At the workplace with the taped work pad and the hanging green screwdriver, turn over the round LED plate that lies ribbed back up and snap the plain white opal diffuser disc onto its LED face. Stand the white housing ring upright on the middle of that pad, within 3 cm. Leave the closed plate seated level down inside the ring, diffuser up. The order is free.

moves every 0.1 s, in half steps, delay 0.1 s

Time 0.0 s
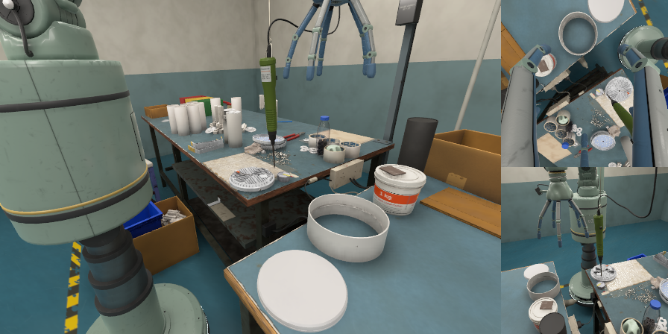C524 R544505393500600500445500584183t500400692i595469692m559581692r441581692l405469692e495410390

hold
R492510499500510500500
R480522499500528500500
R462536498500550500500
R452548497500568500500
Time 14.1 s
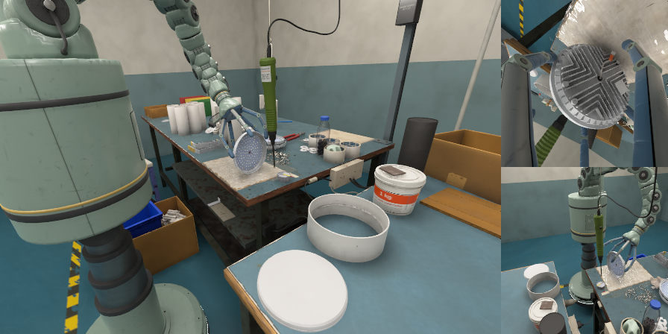C524 R497563443549571449584478550137t500416691i602467689m550569690r469543692l397467689e445459470

R500510500533502533500t502525502m467477502r501499500
R495512503535502536500t502526502m467476502
R483518518532500531500t503526502m467478502
R471528530526500526500t503526502m467477502r501499500
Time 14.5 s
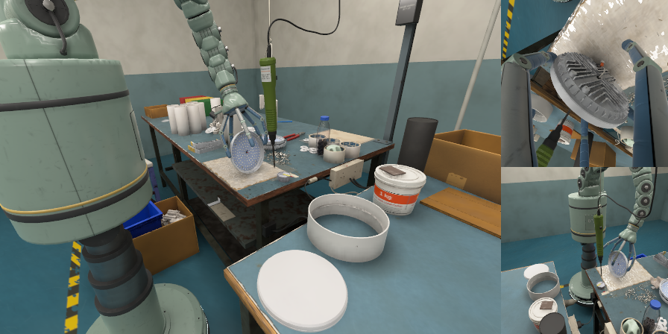C524 R495566445531590468588486545137t500415691i602467689m550569690r469543692l397467689e455447461

R466538539519500519500t503525502m468479502
R466540539514500514500t503524501m469480502r499501500
R466544535512500512500t503522501m470480502
R474544528511500510500t502521502m472481503r498503500
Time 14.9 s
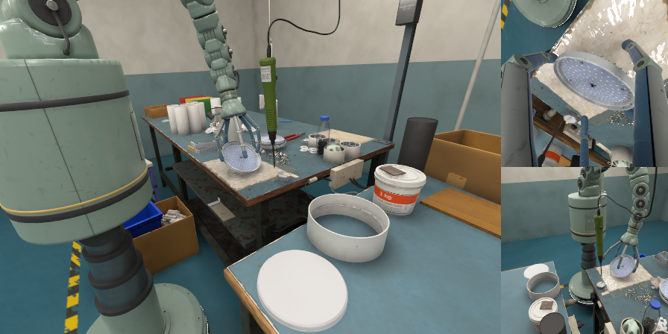C524 R487574453519596480589492544136t500416691i602467689m550569690r469542692l397467689e461448458

R481538519509500507500t502520502m472481503
R488530510507500505500t502521502m470479502r499501500
R493518505t502525502m468477502r502498500
Rt502526502m468478502r502497500
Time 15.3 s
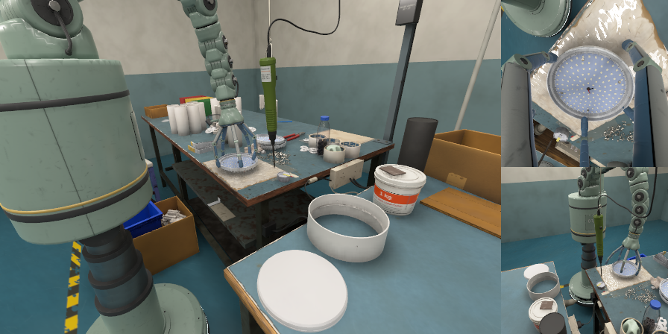C524 R484582457514598485590494544137t500416691i602467689m550568690r468544692l397467689e462454459

Rt502526502m468478502
Rt502525501m468478502
Rt503523501m470481502r500501500
Rt503521501m472482502r498502500
Rt502519501m474483502r497503500
R500502500t502514501m482484502
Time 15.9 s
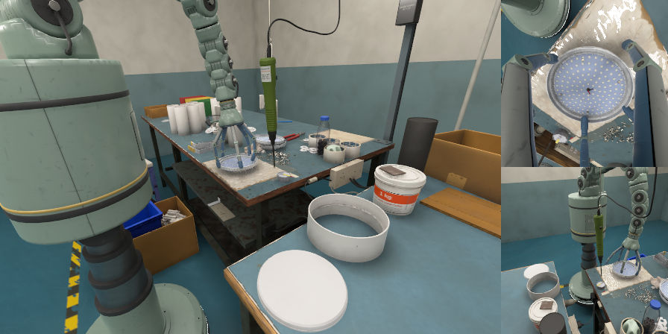C524 R484582458514598485590494544134t500418691i602467689m549568690r469543692l397467689e462455459

R498502500t501506501m491494502r500501500
R498500502t500499500m500501500r502498500
Rt500499500m501501500r501499500
R497498504t500499500m501501500
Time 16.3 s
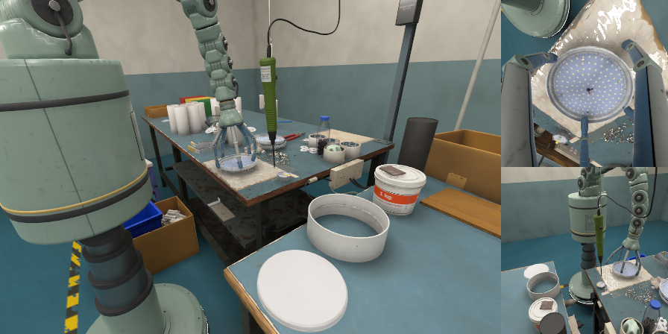C524 R483582458514598485590494544137t500416691i602467689m550569690r468544692l397467689e462455459

R498484502t500499500m501501500r499502500
R498466502t500496500i502499499m502502500r497504500l498499499
R500454498503500505500t500489501i517494491m504506501r491513500l483494491
R502450498510500512500t500486500i524492486m507509501r485521499l480494489
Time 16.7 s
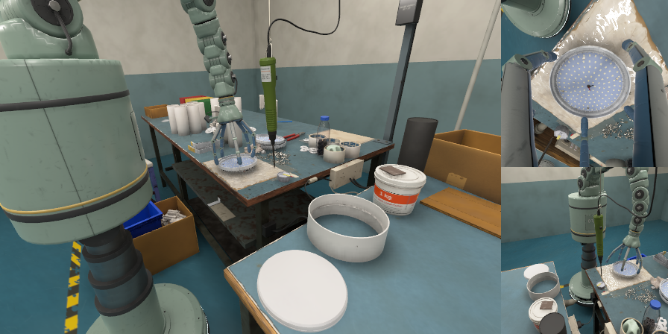C524 R483579458514598485590493544141t500414691i603467689m552571690r467545692l397466689e461452458

R504452499514500516500m506508501r481526499l481494488
R503462496516500516500i517495488r483524499l482494486
R502472498514500514500i513496490r488516499l485495488
R502480498510500512500i510497492
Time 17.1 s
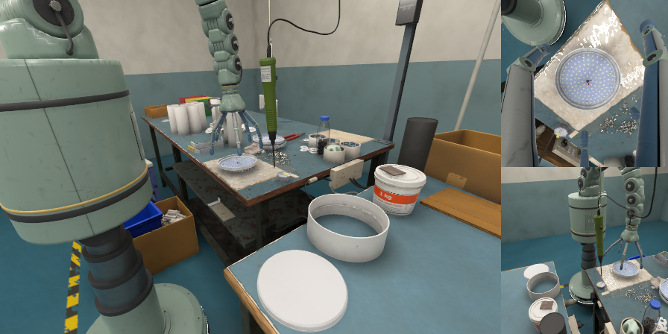C524 R483568458504600496590498543183t500400691i630458672m559582691r444577692l370458672e468442447

R500490500505500507500i505498495l495498496
hold
hold
R500500500
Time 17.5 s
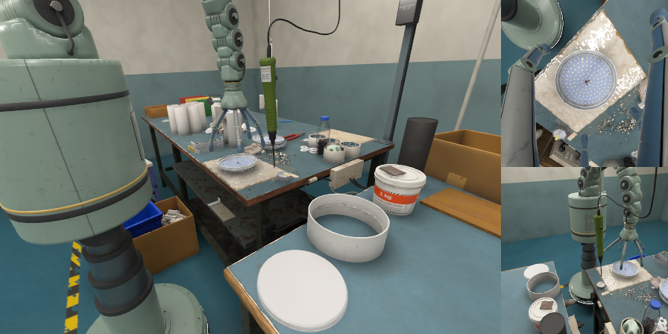C524 R482567459500600500590500544183t500400691i638455666m559582691r441581691l362455666e471440441

hold
Ri496501503l504501503
Ri484505512l516505512
Ri470510520l530510520
Ri464512521l536512520
Ri473509514l527509514
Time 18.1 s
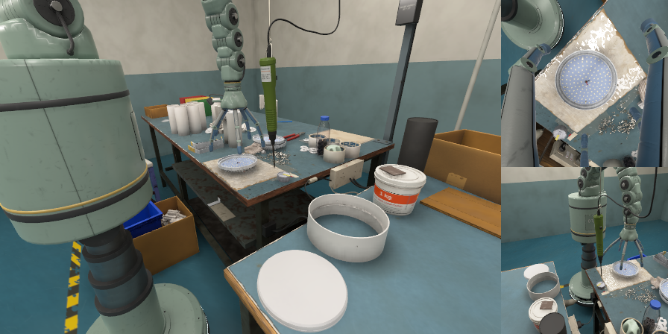C524 R482567459500600500590500543183t500400691i623460677m559582691r441581691l377460678e471440441

hold
hold
hold
R495494477
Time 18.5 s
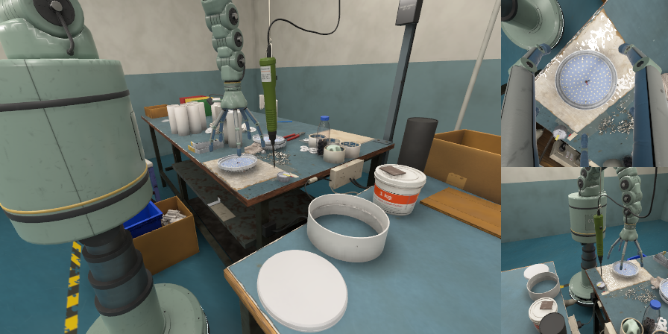C524 R482567459500600500590500543183t500400691i596469691m559582691r441581691l404469691e471440441

R491488450500498500500
R486482417500494502500
R487478397502492502500
R486478377500490502500
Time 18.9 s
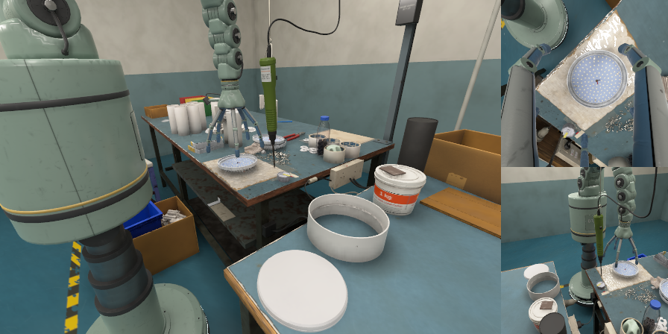C524 R481564449501600500589499545183t500400691i596469691m559582691r441581691l405469691e473435435

R493480370500490502500
R508486366500490502500
R522492366500490502500
R532496369498490502500
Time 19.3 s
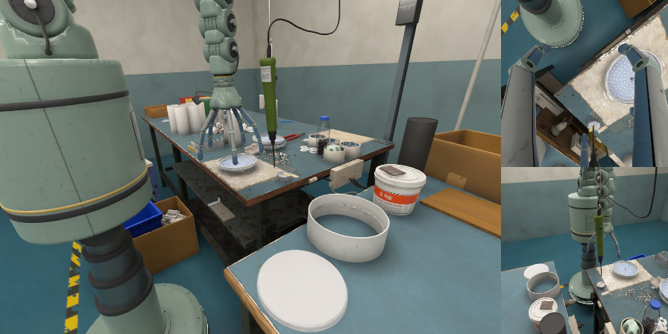C524 R480560422501600501586499552183t500400691i596469691m559582691r441581691l405469691e476429416

R541500371498490502500
R547504372498490502500
R553504374498490500500e518512351
R555504377496490499500
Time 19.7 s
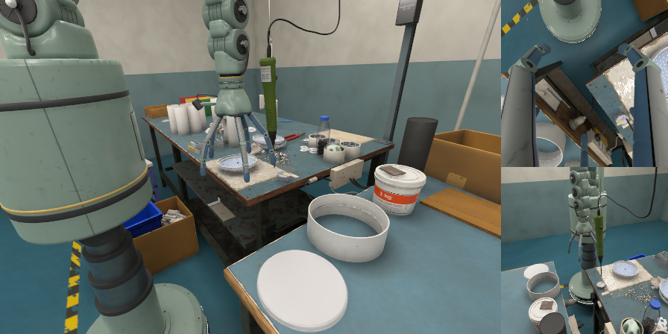C524 R488560394499600501581500558183t500400691i596469691m559582691r441581691l405469691e483430386

R557506375496490497500
R557506373496490497500
R555506373496490499500
R553508372496490499500
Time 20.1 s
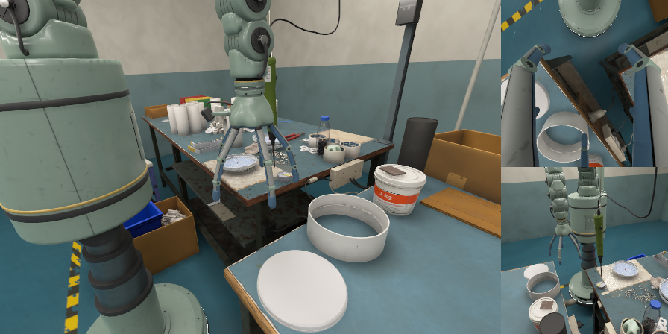C524 R499561367500600502577499564183t500400691i596469691m559582691r441581691l405469691e481435354

R551508374494490499500e509526467
R553508374494492499500e529524482
R556508381494492499500
R547518402494492499500
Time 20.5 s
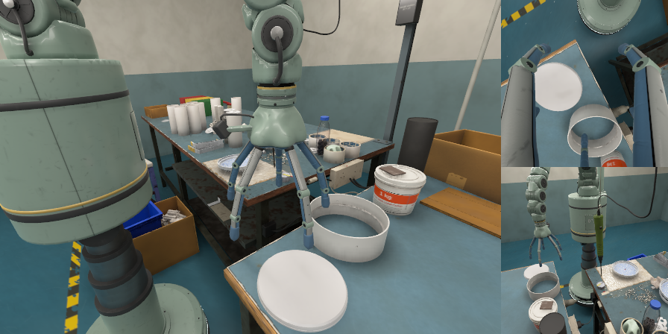C524 R509563340499600503572498569183t500400691i596469691m559582691r441581691l405469691e480441343

R535528428494492499500
R522536463494496499500
R512538490
R504526501
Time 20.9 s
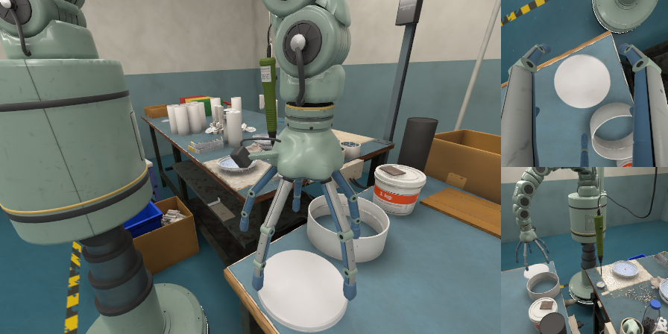C524 R516568324499600502569499572183t500400691i596469691m559582691r441581691l405469691e488449341

R502510502
hold
hold
R502518502t500504500i496501500m498497500r502497500l503501500
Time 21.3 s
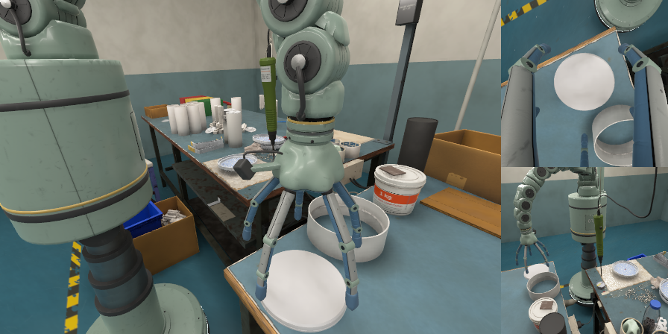C524 R517571324499600500569500572183t500400691i596469691m559582691r441581691l405469691e489452342

R504536503t500506500i494502500m495493500r503495500l508503500
R504546503m497496500l504501500
R502546502t500504500i495502500m497496500r503496500l504501500
R500544500t500503500i496501500m498497500r503496500l503501500
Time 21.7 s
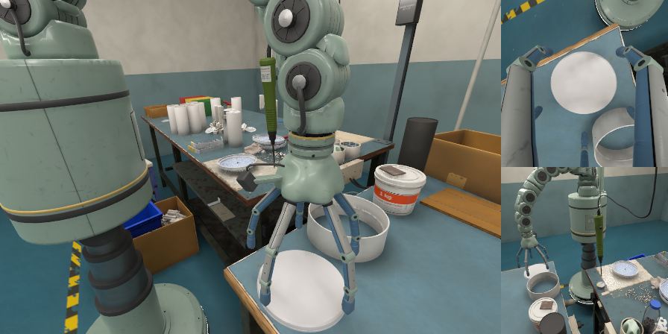C524 R517577325499600500569500572177t500405691i590471691m555576692r444577691l411471692e491457343

R500542500r502497500
R500538500t500499500i497501500l501500500
R502530500t500507502i488504502m493491502r507490502l510503502
R502516498t500501500i501500500m500501500r500501500l500500499
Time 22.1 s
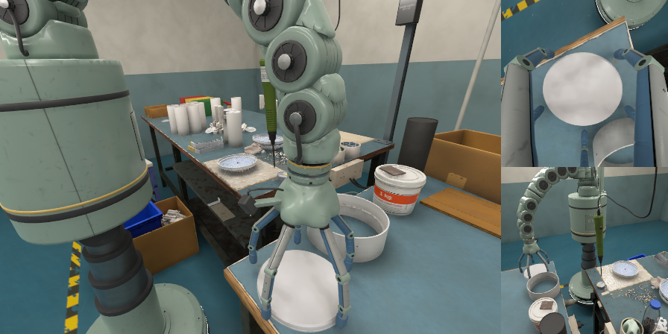C524 R517586325499600500569501572169t500408691i585472691m553573692r447573691l414472692e493466343

Rt500501500i503499500r499502500
Ri507498499
Rl498499500
Rt500503500i498501500m499498500r501499500l504501501
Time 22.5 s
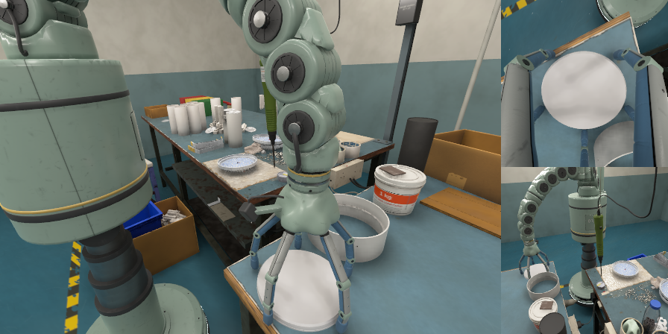C524 R517588324500600500569500572168t500410692i586472692m553573692r447573692l414472691e493467343

Rt500509500i492503500m495494500r504494500l510503501
Rt500513500i489504500m493491500r506491500l512504500
Ri489504500m494491500r506491500l510503500
Rt500497500i499500500m500499500r500501500l501500500
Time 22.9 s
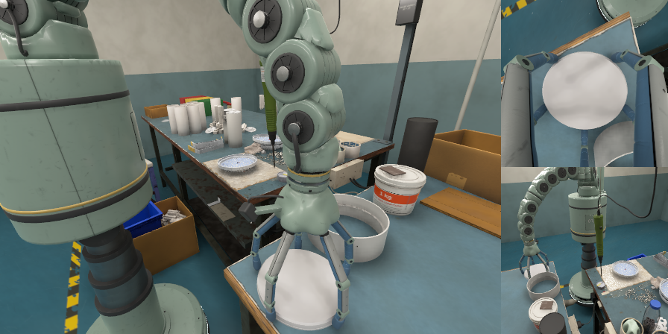C524 R517588324500600500569500572154t500418691i579474691m549568691r451567692l422475691e493467343

Rt500504501i487504502m492489502r507490502l513504502
Rt500514503i474508503m484478503r515479503l526508503
Rt500522502i465511502m479470502r521471502l535511502
Ri465511502
hold
Rl534511501
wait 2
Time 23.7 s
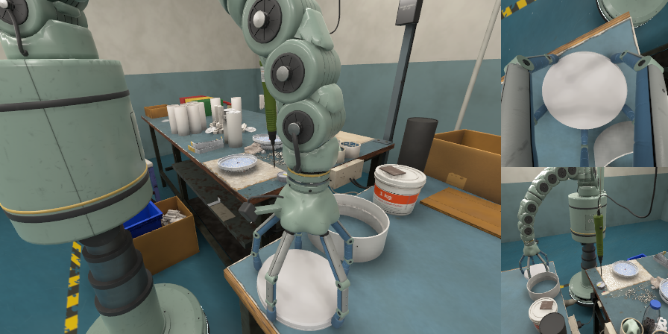C524 R517588324500600500569500572151t500418692i578475692m548566692r452566692l423475692e493467343

R500478502
R499452504500502500500
R493428517500508500500
R482422538500518500500
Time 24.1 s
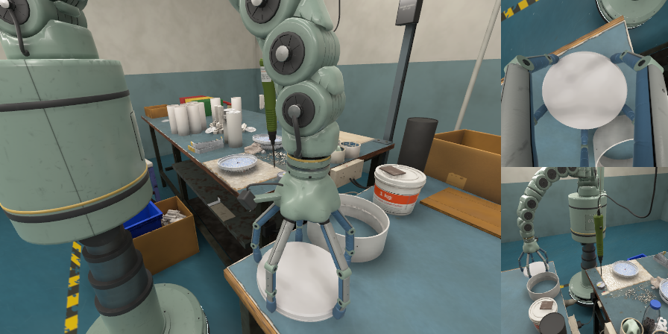C524 R517582325500600500570500571151t500418692i578475692m548566692r452566692l423475692e492463343

R468440568500532502500e462432523
R458464593502544502500e458450524
R457480601502548502500e467464519
R459482599502546502500e488466512
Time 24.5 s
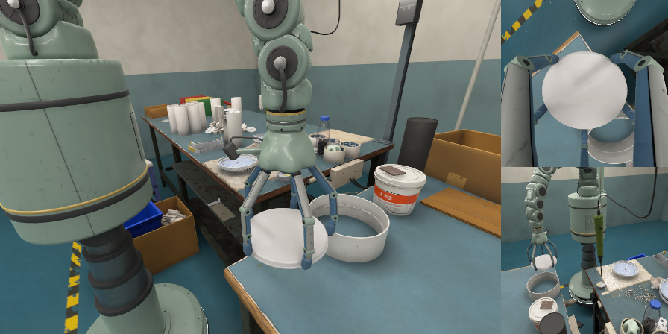C524 R511571341501600499586500551151t500419692i578475692m548566692r452566692l423475692e484448347

R458484593504544503500e499466510
R456484593504546501500
R453482596504548501500
R452480606504550501500
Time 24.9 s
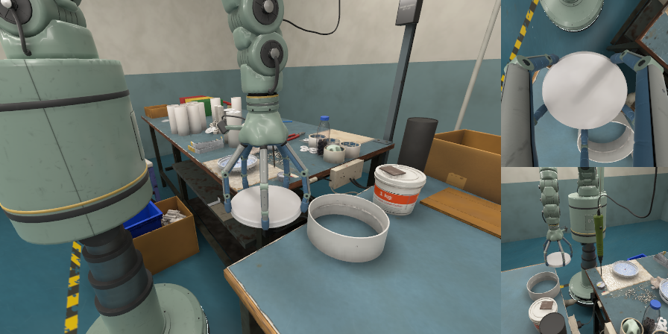C524 R503567361501600498598499521151t500418692i578475692m548566692r452566692l423475692e483441352

R447480613506554503500
R444480619506556503500
R446482617504556503500
R447482615504558503500
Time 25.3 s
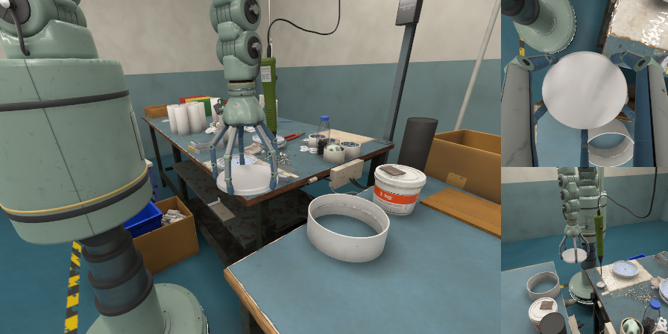C524 R492563385501600498598499482151t500418692i578475692m548566692r452566692l423475692e486433375

R450482618504560501500
R452486620504564501500
R459490625504568501500
R467496627504562503500
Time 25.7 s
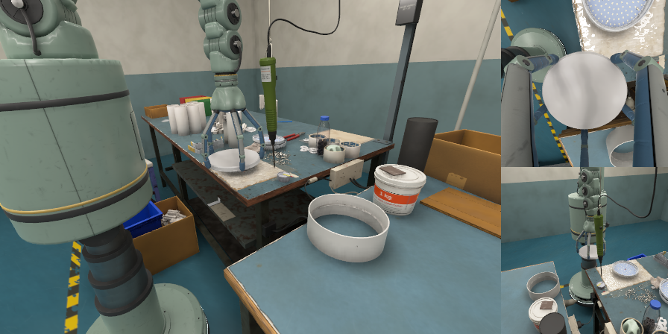C524 R482559410501600499580498440151t500418692i578475692m548566692r452566692l423475692e479428405

R477502626502550502500
R489510618502544500500
R497514603502542500500
R504512580504532501500
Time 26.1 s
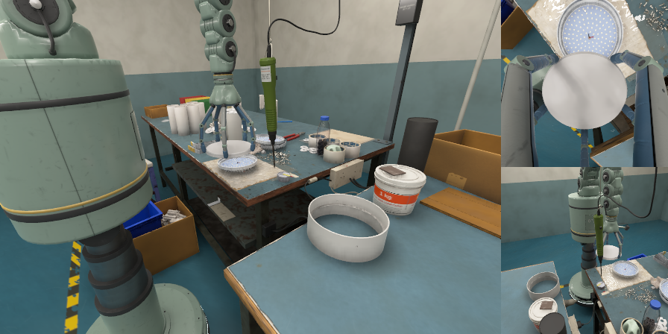C524 R478560435500600498553499415151t500418692i578475692m548566692r452566692l423475692e472429428

R502512553504522501500
R502506527502512498500
R499502510
hold
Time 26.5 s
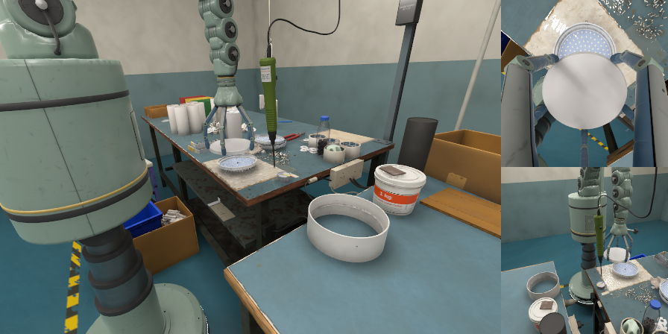C524 R479562445500600499540499408151t500418692i578475692m548566692r452566692l423475692e470432437

R500498498502500500500
hold
R500500500
R502508512
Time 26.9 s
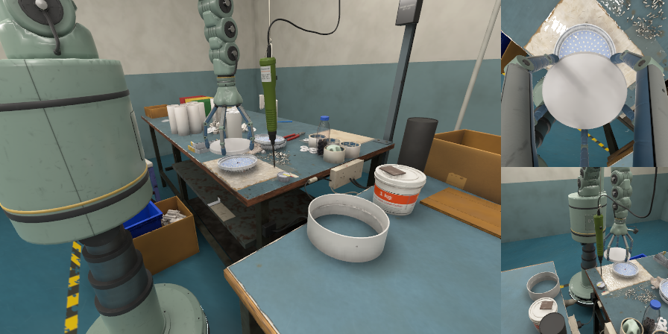C524 R479562445500600500540500408151t500418692i578475692m548566692r452566692l423475692e470432436

R506514529498500500500
R510522544496500497500
R512530556
R508534552498500498500
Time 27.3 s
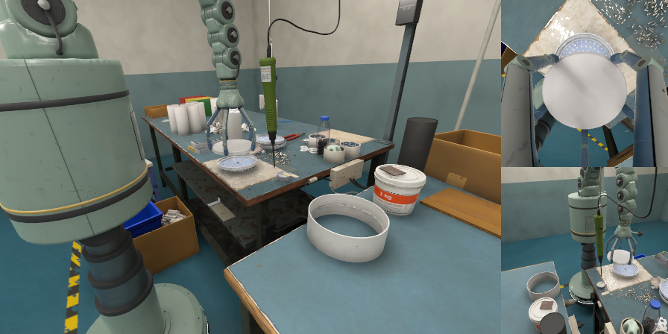C524 R480565452501600499540498408151t500418692i578475692m548566692r452566692l423475692e469435441

R506532539
R504532525
R504534513
R503532507
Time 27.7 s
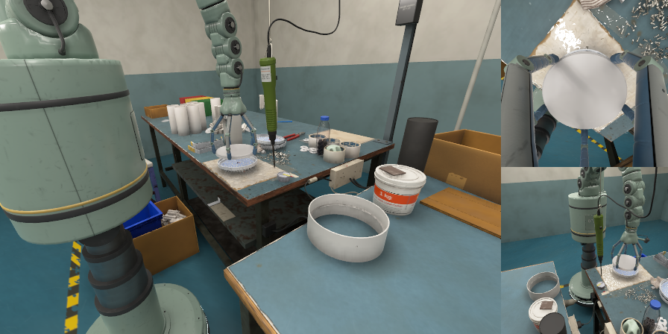C524 R481573459501600497539497408151t500418692i578475692m548566692r452566692l423475692e469444449

R502530500
R500520498500500498500
hold
hold
